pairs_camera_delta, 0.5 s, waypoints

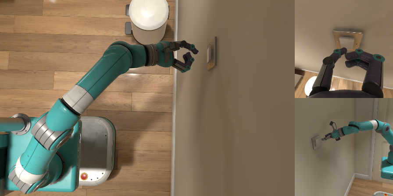R 136 -135 769, 93 -13 35, 17 98 -9, 0, tips 0 0 122, 10 9 90, -10 9 91. Camera 1925, 0 -9 -100

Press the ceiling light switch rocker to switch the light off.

position x=+34 y=+1 z=+7 rotation rx=+0.0 ry=+0.2 rz=-0.1 thumb thumb_x=+0 thumb_y=-1 thumb_z=+0 index index_x=+0 index_y=+1 index_z=+0 middle middle_x=+0 middle_y=+1 middle_z=+0
